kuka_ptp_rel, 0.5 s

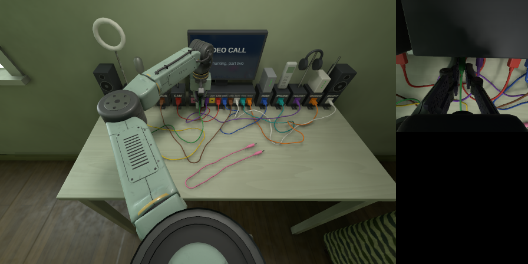R joints -36 92 88 74 -89 -91 -39, 853 -8 53, 5 1 -100, 2 -100 -1, 10. Torso joints 607. Base. Head 0 50. Camera 233 0 572, 65 0 -76, 0 -100 0

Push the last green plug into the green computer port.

PTP_REL {A1 1.42, A2 -0.19, A3 -0.16, A4 -2.95, A5 0.72, A6 0.54, A7 1.79}
GRIP(0.9)
SET_base({forward -0.3, left 0.1, turn_left 0.01})
